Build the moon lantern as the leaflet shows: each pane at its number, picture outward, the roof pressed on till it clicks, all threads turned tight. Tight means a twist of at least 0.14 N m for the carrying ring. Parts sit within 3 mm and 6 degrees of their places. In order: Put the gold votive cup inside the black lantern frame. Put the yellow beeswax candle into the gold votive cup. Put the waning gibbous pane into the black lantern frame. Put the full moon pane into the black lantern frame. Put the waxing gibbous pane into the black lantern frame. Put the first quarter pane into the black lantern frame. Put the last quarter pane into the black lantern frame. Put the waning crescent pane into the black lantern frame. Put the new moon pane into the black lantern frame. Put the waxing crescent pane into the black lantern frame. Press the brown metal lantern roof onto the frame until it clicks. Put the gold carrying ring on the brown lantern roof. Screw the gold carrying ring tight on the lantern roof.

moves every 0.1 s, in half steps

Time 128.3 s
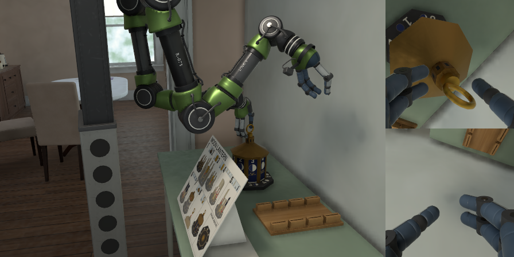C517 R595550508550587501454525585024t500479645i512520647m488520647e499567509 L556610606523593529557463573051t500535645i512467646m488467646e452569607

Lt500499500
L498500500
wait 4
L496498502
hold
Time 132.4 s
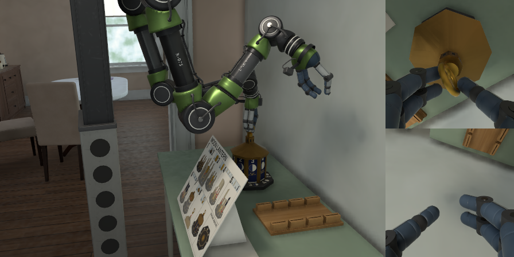C517 R595550508550587501454525585024t500479645i512520647m488520647e499567509 L560608606499600500553501585017t500518645i512483646m488484647e467567605

L496500498500550498500i500501500
L496500498500550498500
L496500498500550500500t500498500i500502500
L496500498500548500500
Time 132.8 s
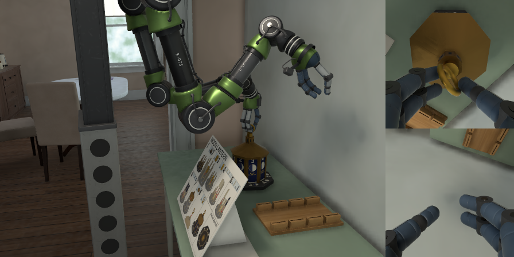C517 R595550508550587501454525585024t500479645i512520647m488520647e499567509 L560608605500600500574500567019t500519646i512482647m488484647e463568607

L496500500500542500500t500497499i500503500
L496500500500534498500t500496499
L496500500500526498500i500505499
Lt500495499
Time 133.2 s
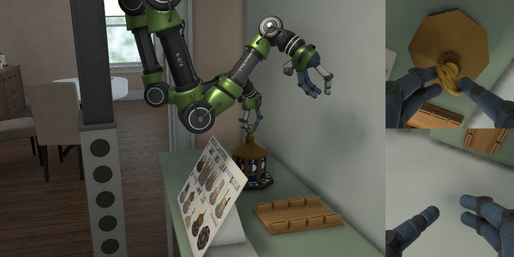C517 R595550508550587501454525585024t500479645i512520647m488520647e499567509 L560608605500600500587500550019t500519646i512481647m488484647e461568607

L496500500500510500500i500506499
hold
Lt500494498i500506498
Li500507498
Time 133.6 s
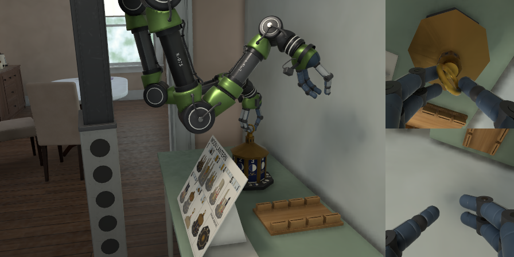C517 R595550508550587501454525585024t500479645i512520647m488520647e499567509 L560608605500600500588500547019t500519646i512482647m488484647e460568607

hold
Lt500493498
L496500500500508500500i500508498
L496500500500512500500t500493497i500508497
L496500500500518500500t500492497i500509497
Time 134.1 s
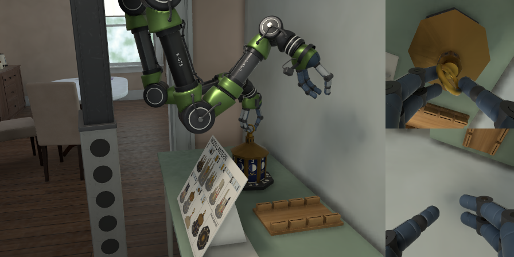C517 R595550508550587501454525585024t500479645i512520647m488520647e499567509 L560608605499600500590500544019t500519646i512482647m488484647e460568607

L496500500500518498500
L496500500500516498500t500491497i500510497
Li500511497
Lt500490496i500512496
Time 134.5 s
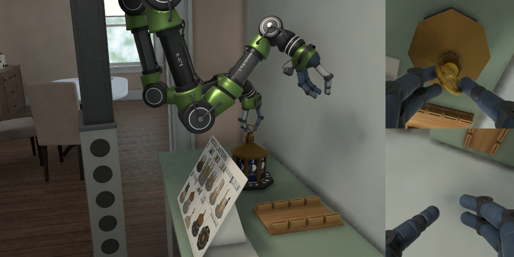C517 R595550508550587501454525585024t500479645i512520647m488520647e499567509 L560608605500600500592500538021t500520646i512480648m488484647e459569608

Lt500489496i500513496
Li500514496
Lt500488496i500515495
L498498500500498500500t500498497i500505496m500490500
L498498500500486500500t500508498i500495497m500482500
L498496502500474500500t500520498i500483498m500475500
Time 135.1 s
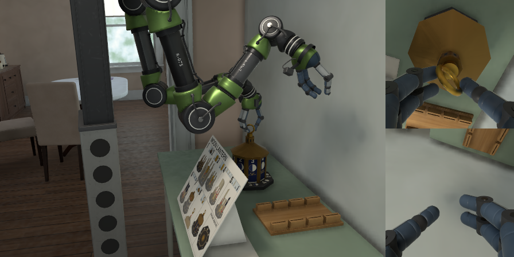C517 R595550508550587501454525585024t500479645i512520647m488520647e499567509 L560608605500600500591500541026t500522645i512479646m488477647e459569608

L500494502500464500500t500524499i500479499m500480500
L500486502500466500500t500518500i500481500
L500470500500476500500t500508501i500489501
L498448500
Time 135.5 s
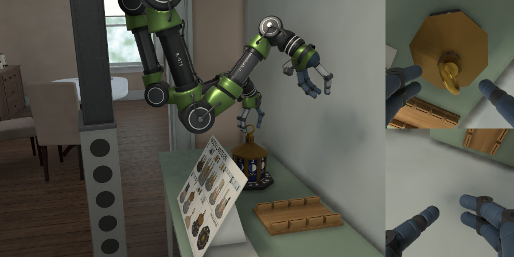C517 R595550508550587501454525585024t500479645i512520647m488520647e499567509 L560606605500600500582500557069t500544644i512459645m488458647e462568607

L498432500t500500501
L479440512491492495500
L446464534474482485500
L414492560461466474500
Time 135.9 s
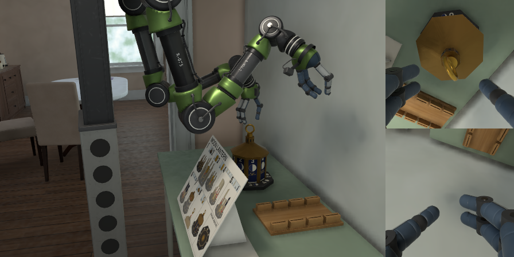C517 R595550508550587501454525585024t500479645i512520647m488520647e499567509 L558597607503600495579501561070t500544645i512457646m488457647e460568608

L394508577455452461500
L389512583459444456500
L389510583469442457500
L398506576480450466500
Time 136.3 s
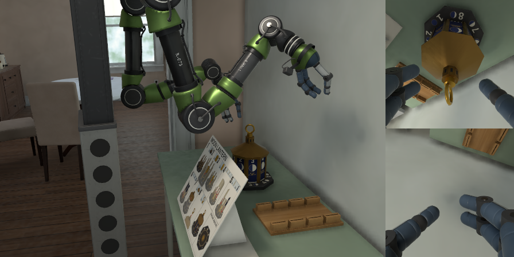C517 R595550508550587501454525585024t500479645i512520647m488520647e499567509 L541598620529593477559502581070t500544645i512457646m488457647e431569608

L413504564492464479500
L437502545497478488500
L463502526
hold
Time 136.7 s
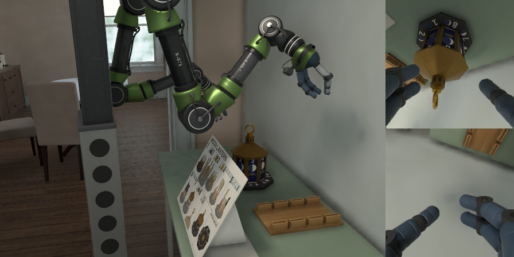C517 R595550508550587501454525585024t500479645i512520647m488520647e499567509 L529599628542588479544500590070t500544645i512457646m488457647e416565601

hold
hold
hold
hold
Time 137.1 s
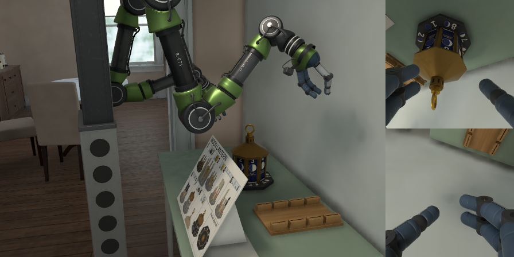C517 R595550508550587501454525585024t500479645i512520647m488520647e499567509 L529599629542588479544500590070t500544645i512457646m488457647e416565601

hold
hold
hold
hold
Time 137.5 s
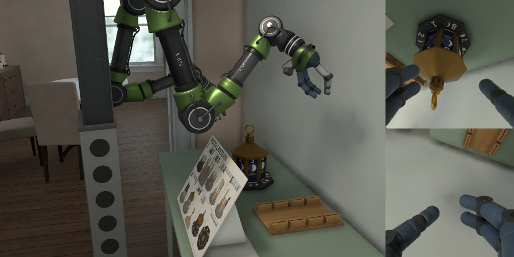C517 R595550508550587501454525585024t500479645i512520647m488520647e499567509 L529599629542588479544500590070t500544645i512457646m488457647e416565601

hold
hold
hold
hold
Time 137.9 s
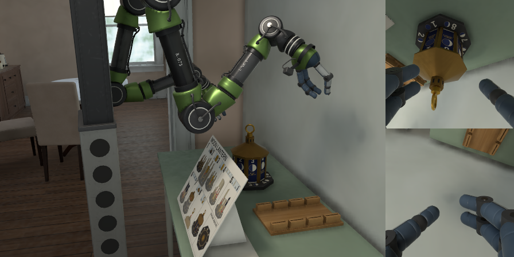C517 R595550508550587501454525585024t500479645i512520647m488520647e499567509 L529599629542588479544500590070t500544645i512457646m488457647e416565601

done
